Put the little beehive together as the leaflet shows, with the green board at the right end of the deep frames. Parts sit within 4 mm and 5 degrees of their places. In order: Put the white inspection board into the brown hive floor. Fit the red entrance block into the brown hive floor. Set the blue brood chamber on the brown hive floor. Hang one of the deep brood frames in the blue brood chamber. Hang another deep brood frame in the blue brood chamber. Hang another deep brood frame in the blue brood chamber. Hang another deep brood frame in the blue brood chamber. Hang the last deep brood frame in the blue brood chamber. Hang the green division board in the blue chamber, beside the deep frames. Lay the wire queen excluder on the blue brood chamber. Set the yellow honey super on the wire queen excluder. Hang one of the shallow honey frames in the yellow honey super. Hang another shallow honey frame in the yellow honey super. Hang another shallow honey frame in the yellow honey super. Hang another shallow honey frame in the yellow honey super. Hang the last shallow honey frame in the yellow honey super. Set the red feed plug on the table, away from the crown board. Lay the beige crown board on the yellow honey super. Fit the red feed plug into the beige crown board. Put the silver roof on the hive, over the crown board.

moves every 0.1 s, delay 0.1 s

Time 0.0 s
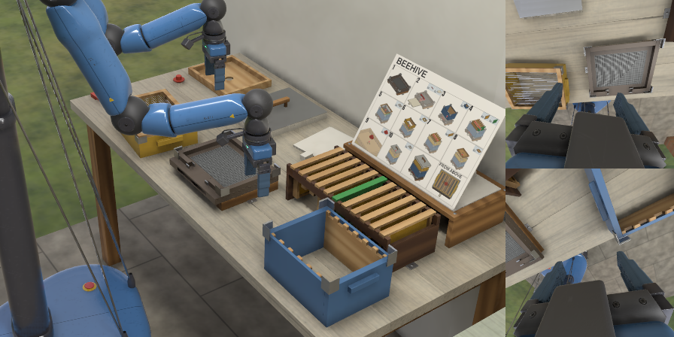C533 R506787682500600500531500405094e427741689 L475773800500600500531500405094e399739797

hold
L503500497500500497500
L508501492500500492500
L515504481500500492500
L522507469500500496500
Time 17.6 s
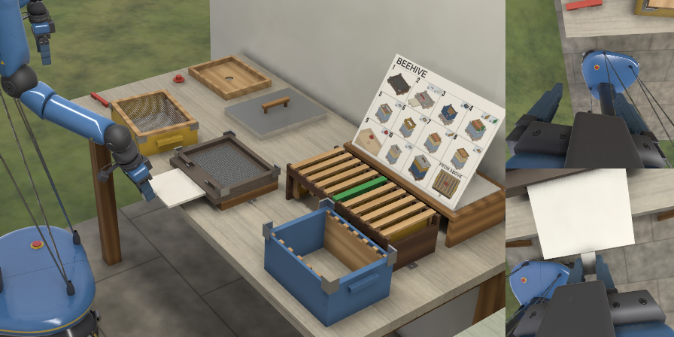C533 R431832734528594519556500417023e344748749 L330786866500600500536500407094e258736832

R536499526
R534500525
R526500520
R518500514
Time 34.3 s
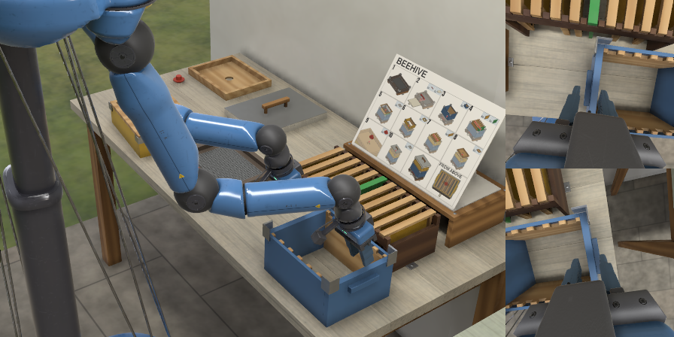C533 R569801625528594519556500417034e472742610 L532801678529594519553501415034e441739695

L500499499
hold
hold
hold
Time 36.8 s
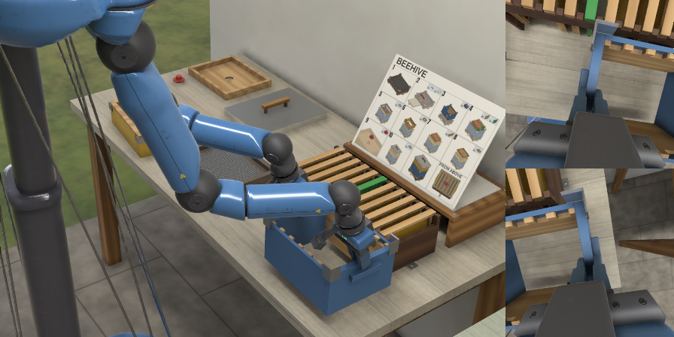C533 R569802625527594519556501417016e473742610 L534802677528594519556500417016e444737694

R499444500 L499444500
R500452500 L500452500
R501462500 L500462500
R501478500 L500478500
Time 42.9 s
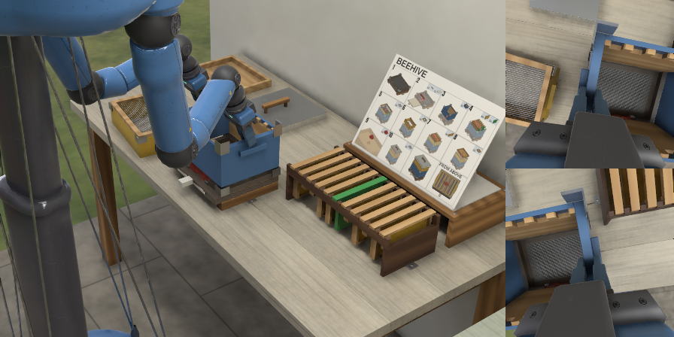C533 R502794745528594519556500417016e458746658 L467794796528594519556500417016e392742730

R499501498
hold
hold
R500500499499500500516 L500500500500500500516
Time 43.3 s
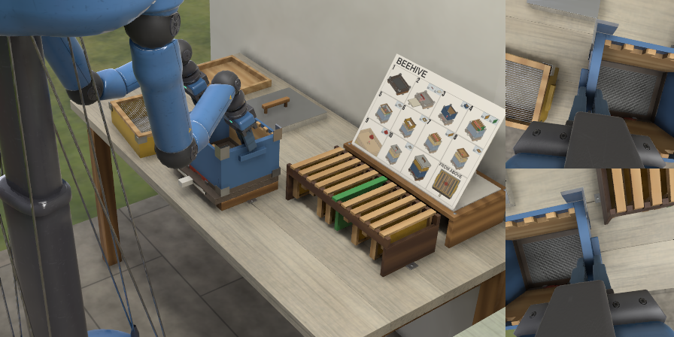C533 R502797744528594519556500417016e458746658 L467797796528594519557500418016e392742730

hold
hold
hold
R500497500 L500498500
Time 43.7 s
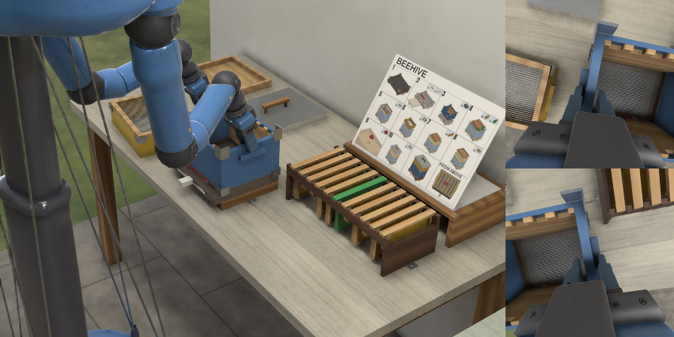C533 R502797744528594519556500417032e458746658 L467797796528594519557500418032e392742730

R500485500 L500486500
R503473501501500500496 L497473498
R519472503501500499500 L485470488499499501500
R536477505502500498500 L472475478497497503500
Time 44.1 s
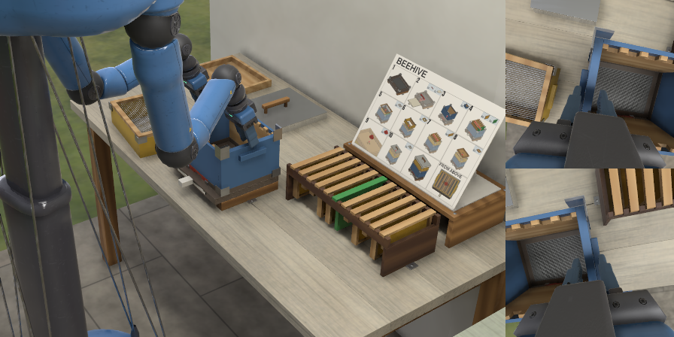C533 R503791744528594519557500417032e458745659 L467791795528594520557500418032e392742730

R548485507502500497500 L464486471496496504500
R553493508503500496500 L460496468496496504500
R552505508503500496500 L458501466496496504500
R549516507502500496500 L458502466496496504500
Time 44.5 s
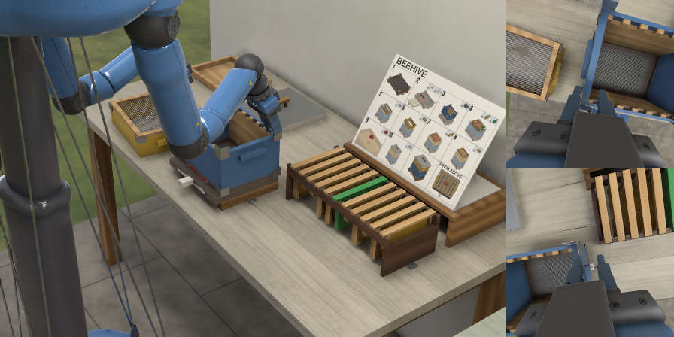C533 R522784747531592522557500418028e465743665 L452784784523596517561499420032e382746721

R544526506502500496500 L457502466496496505500
R539532505503500496500 L456502466496495505500
R533531504 L457503466496495504500
R525525504502501498500 L457503466496496504500
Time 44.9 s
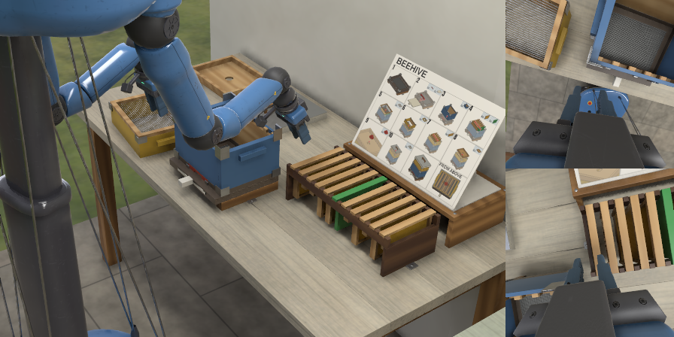C533 R542794749536590525557500418028e474739670 L433784770516598513566499425032e369748708

R513514502 L457502466496496505500
R504505500 L457502466495496505500
R499500500 L457502466495495504500
L457502466496495504500
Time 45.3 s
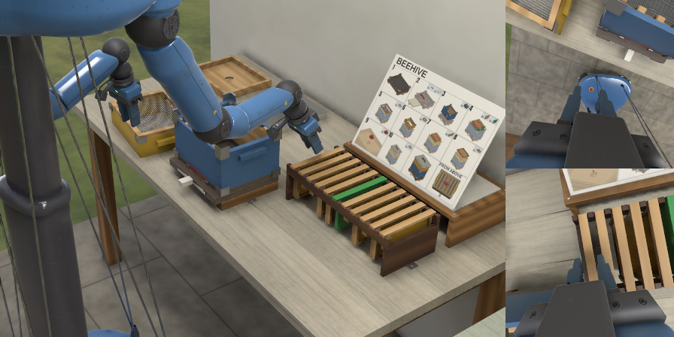C533 R549801750538589526556500417028e478737673 L414785756509599508570499429032e356746694

L458501466497496504500
L460501467496496504500
L465501472496496504500
L473501478497498503500
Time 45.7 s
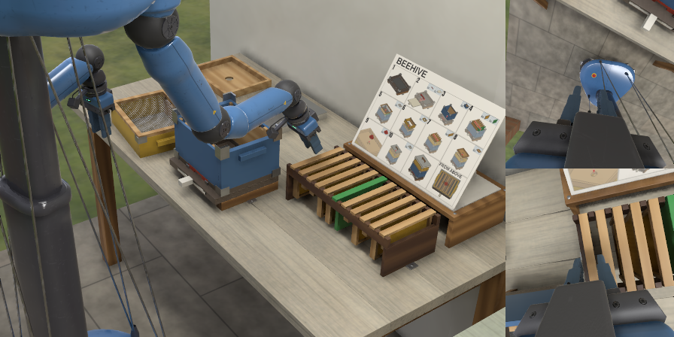C533 R549801750538589526556500417028e478737673 L395786741503600503575499434032e344740678

L485501488499499502500
L495500496
hold
hold
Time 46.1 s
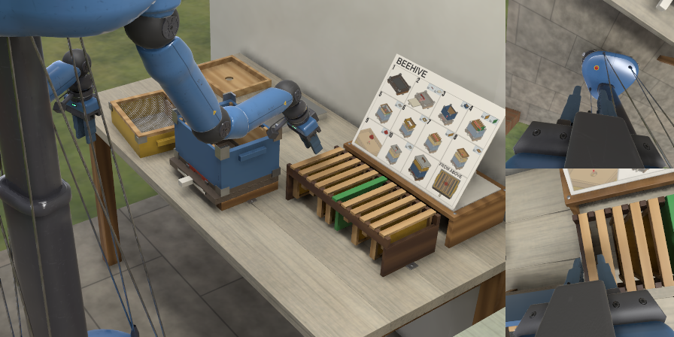C533 R549801750538589526556500417028e478737673 L388786735500600501577500436032e341736670

hold
L500500500
R501500500
L501501500
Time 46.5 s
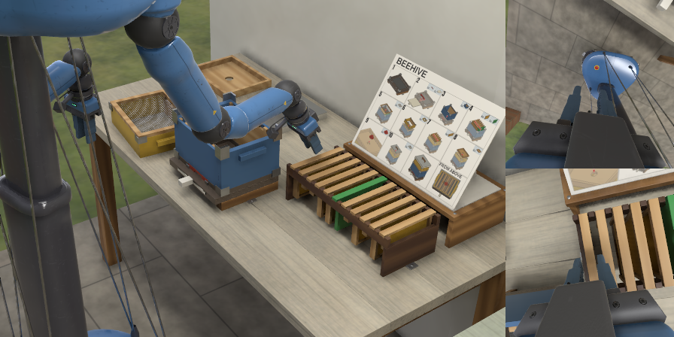C533 R549801750538589526556500417028e478737673 L388786735500600501577500436032e341736670

hold
L500500501
hold
hold
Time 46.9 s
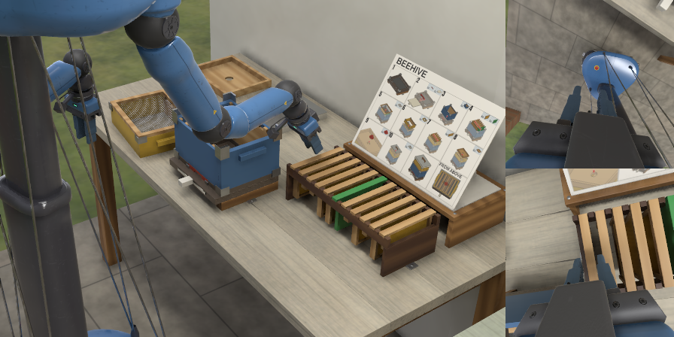C533 R549801750538589526556500417028e478737673 L388786735500600501577500436032e341736671

R500513500
R499525500
R499528500
R500523501
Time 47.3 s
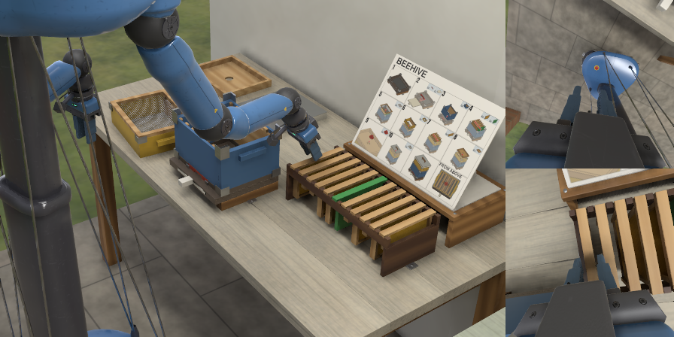C533 R549809750538589526556500417028e479736674 L388786735500600501577500436032e341736671

R500513500
hold
hold
R500500500500500500472
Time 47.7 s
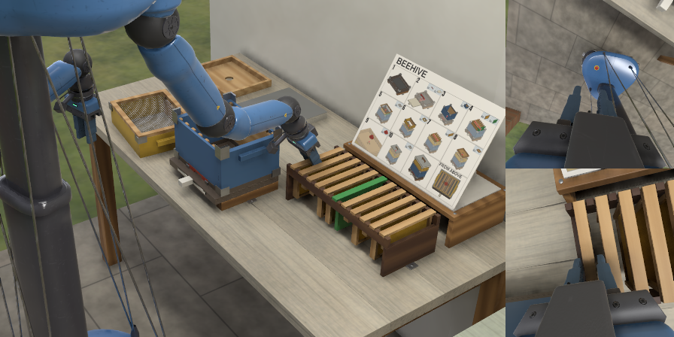C533 R549813751538589526556500417028e480735676 L388786735500600501577500436032e341736671

R500500500
hold
hold
hold
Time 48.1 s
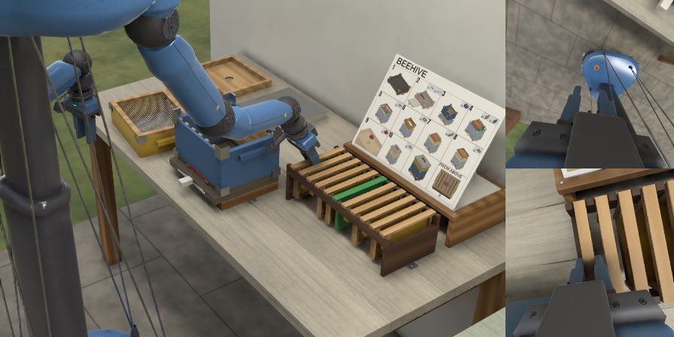C533 R549813751538589526556500417020e480734676 L388786735500600501577500436032e341736671

hold
R500498500
R500486500
R500471500
R500459500
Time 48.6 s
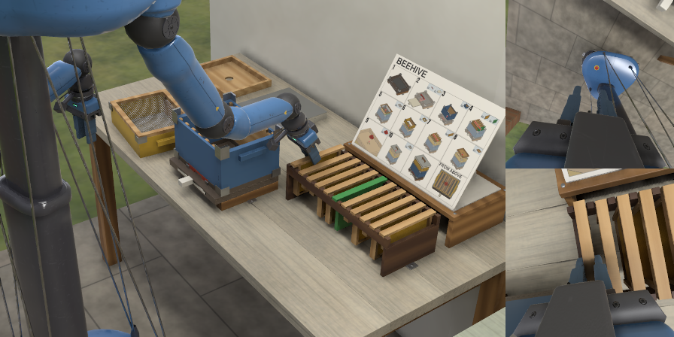C533 R549809751538589526556500417019e479735675 L388786735500600501577500436032e341736671

R500451500
R500447500
R499447501
R493449505
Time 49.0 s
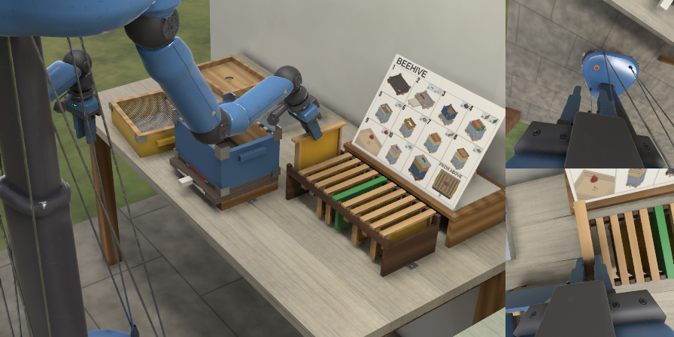C533 R549788751538589526556500417019e477737672 L388786735500600501577500436032e341736671

R484451509
R476453511
R470457513
R464466516
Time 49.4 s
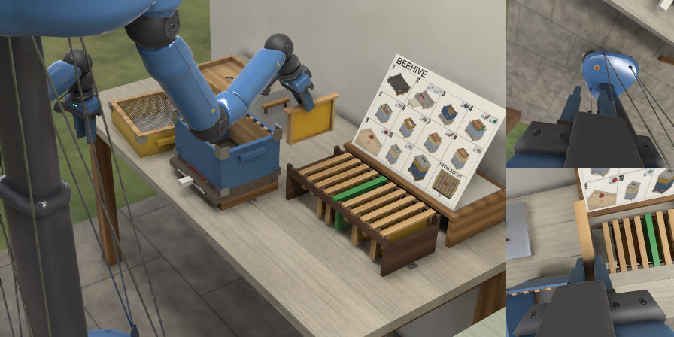C533 R541767754538589526556500417019e476737675 L388786735500600501577500436032e341736671

R458476519
R453487521
R451496522
R451501522
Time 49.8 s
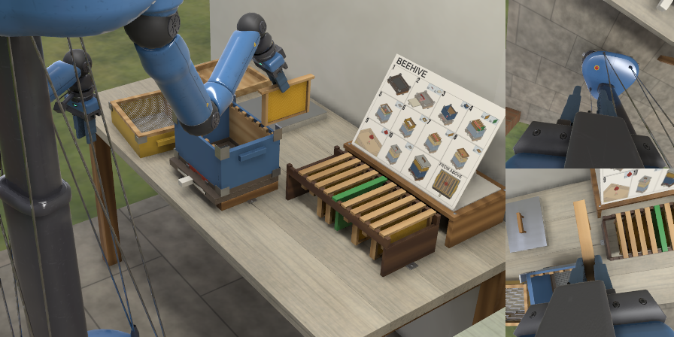C533 R522758763538589526556500417019e470736680 L388786735500600501577500436032e341736671

R450503521500499500500
R450505521
R451506521
R451506521
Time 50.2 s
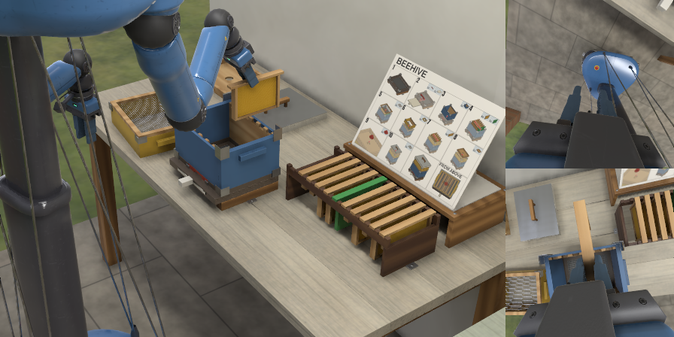C533 R500760773538589526556500417019e462735684 L388786735500600501577500436032e341736671

R451505521
R451505521
R452506520
R459507517
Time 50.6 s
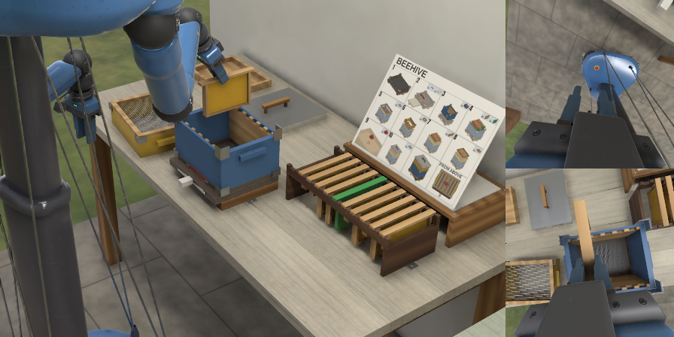C533 R479763783538589526556500417019e454732690 L388786735500600501577500436032e341736671

R469507513
R483504507
hold
R500500499
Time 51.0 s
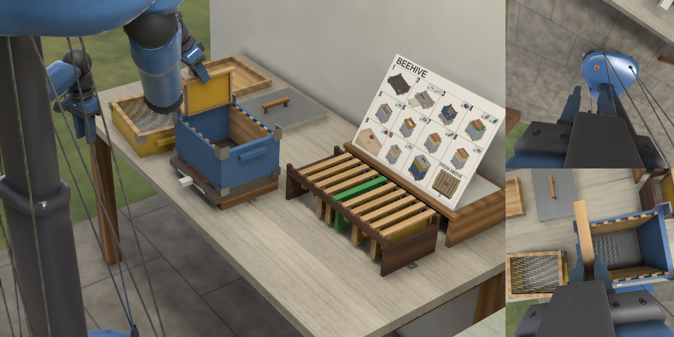C533 R468765788538589526557500418019e448729694 L388786735500600501577500436032e341736671

hold
hold
hold
R500511500500500499500
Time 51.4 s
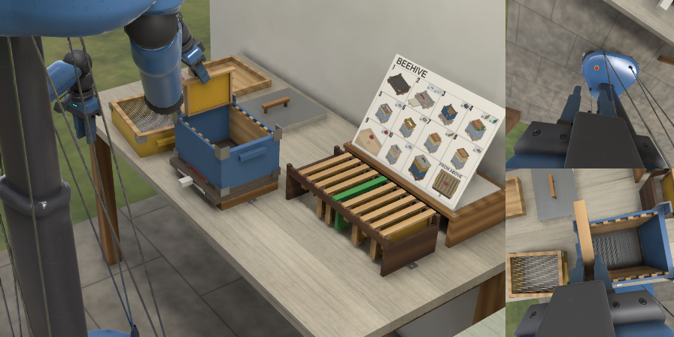C533 R468765788538589526557500418019e448729694 L388786735500600501577500436032e341736671

R500525500
R500536499
R500542499501500500500
R500544499
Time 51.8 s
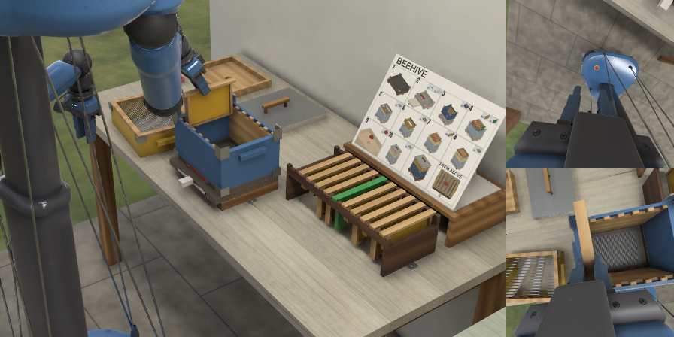C533 R468777788539588526556499417019e448730693 L388786735500600501577500436032e341736671

R499541499
R499531500
R500521500
R500515500
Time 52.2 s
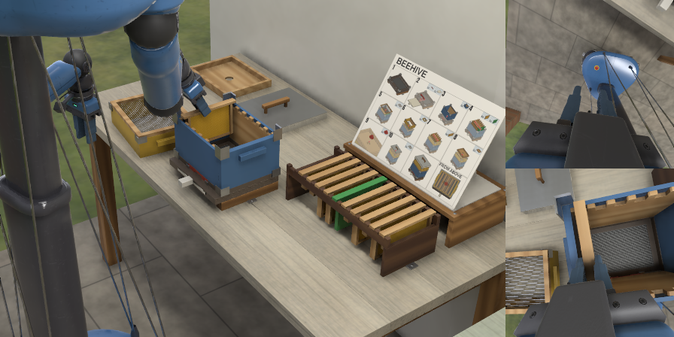C533 R468793788539588526556500417019e448730693 L388786735500600501577500436032e341736671

R500513499
R500507500
hold
hold
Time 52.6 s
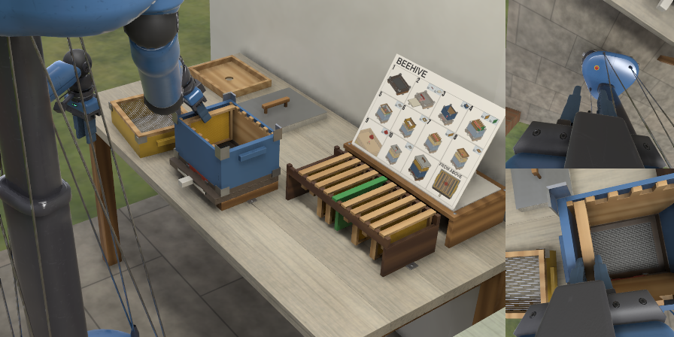C533 R468798787539588527556500417019e448729694 L388786735500600501577500436032e341736671

R500501500500500500510
R500501500500500500504
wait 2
R499498501
R499485501
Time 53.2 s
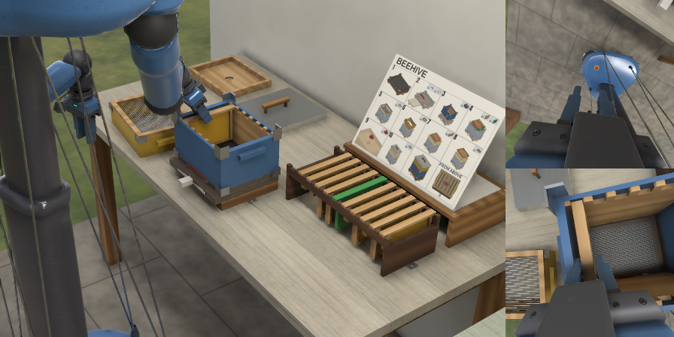C533 R468798787539588527556500417029e448729694 L388786735500600501577500436032e341736671

R503473498500500500505
R517472489
R534478479499500501500
R544487473498500502500
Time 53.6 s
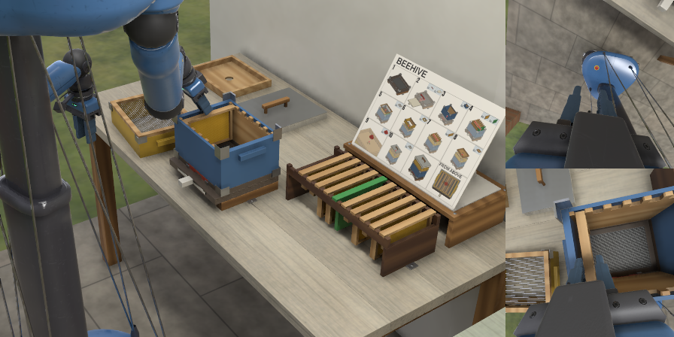C533 R471789786539588527557500418028e449732690 L388786736500600500577500436032e341736671

R548494471
R548497471499500501500
R548497471498501502500
R547497471
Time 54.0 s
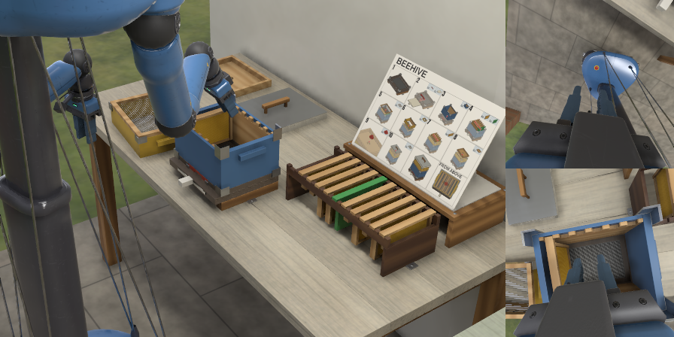C533 R490785773536590525557500418028e457738679 L388786735500600501577500436032e341736671

R547497471499500501500
R547498471499500501500
R548498471498500501500
R548501471498500502500
